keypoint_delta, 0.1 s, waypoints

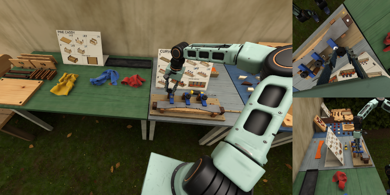R 159 580 508, -1 100 0, -87 -1 49, 35. Base. Camera 1528, 0 80 61, 100 0 0

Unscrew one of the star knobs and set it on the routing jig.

R459500519465500486539500518 B500500500
